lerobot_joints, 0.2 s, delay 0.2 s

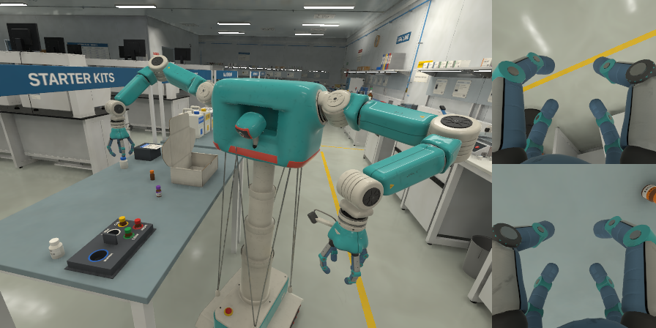R joints 23 112 -62 99 112 -50 -75, 267 -634 139, 1 1 -100, 39 92 2, 54, tips 0 -34 123, 34 0 123, 0 34 123, -34 0 123. L joints 42 81 -59 111 80 -73 80, 379 417 102, -1 0 -100, -77 -64 0, 54, tips 0 34 123, 34 0 123, 0 -34 123, -33 0 123. Torso joints 559. Base. Camera 899 449 538, -80 -48 -36, -53 85 4
{"right_j1.pos": 23.3, "right_j2.pos": 112.2, "right_j3.pos": -62.4, "right_j4.pos": 99.5, "right_j5.pos": 111.5, "right_j6.pos": -50.3, "right_j7.pos": -75.1, "right_grip.pos": 43, "right_thumb_x.pos": 0.0, "right_thumb_y.pos": -33.7, "right_thumb_z.pos": 122.8, "right_index_x.pos": 33.8, "right_index_y.pos": 0.0, "right_index_z.pos": 123.2, "right_middle_x.pos": 0.0, "right_middle_y.pos": 33.6, "right_middle_z.pos": 123.2, "right_ring_x.pos": -33.6, "right_ring_y.pos": 0.0, "right_ring_z.pos": 123.3, "left_j1.pos": 42.1, "left_j2.pos": 81.0, "left_j3.pos": -59.5, "left_j4.pos": 110.8, "left_j5.pos": 80.1, "left_j6.pos": -73.2, "left_j7.pos": 79.8, "left_grip.pos": 43, "left_thumb_x.pos": 0.0, "left_thumb_y.pos": 33.6, "left_thumb_z.pos": 123.1, "left_index_x.pos": 33.5, "left_index_y.pos": 0.0, "left_index_z.pos": 123.4, "left_middle_x.pos": 0.0, "left_middle_y.pos": -33.8, "left_middle_z.pos": 123.3, "left_ring_x.pos": -33.4, "left_ring_y.pos": 0.0, "left_ring_z.pos": 123.4, "t1.pos": 558.8, "forward.pos": 0.0, "left.pos": 0.0, "turn_left.pos": 0.0}

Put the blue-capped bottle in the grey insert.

{"right_j1.pos": 18.9, "right_j2.pos": 113.1, "right_j3.pos": -69.9, "right_j4.pos": 84.4, "right_j5.pos": 129.0, "right_j6.pos": -47.9, "right_j7.pos": -100.5, "right_grip.pos": 42, "right_thumb_x.pos": 0.0, "right_thumb_y.pos": -33.5, "right_thumb_z.pos": 122.6, "right_index_x.pos": 33.9, "right_index_y.pos": 0.0, "right_index_z.pos": 123.2, "right_middle_x.pos": 0.0, "right_middle_y.pos": 33.7, "right_middle_z.pos": 123.1, "right_ring_x.pos": -34.0, "right_ring_y.pos": 0.0, "right_ring_z.pos": 123.2, "left_j1.pos": 42.1, "left_j2.pos": 81.0, "left_j3.pos": -59.5, "left_j4.pos": 110.8, "left_j5.pos": 80.1, "left_j6.pos": -73.2, "left_j7.pos": 79.8, "left_grip.pos": 43, "left_thumb_x.pos": 0.0, "left_thumb_y.pos": 33.7, "left_thumb_z.pos": 123.1, "left_index_x.pos": 33.6, "left_index_y.pos": 0.0, "left_index_z.pos": 123.3, "left_middle_x.pos": 0.0, "left_middle_y.pos": -33.9, "left_middle_z.pos": 123.3, "left_ring_x.pos": -33.5, "left_ring_y.pos": 0.0, "left_ring_z.pos": 123.4, "t1.pos": 558.8, "forward.pos": 0.2, "left.pos": 0.0, "turn_left.pos": 0.0}
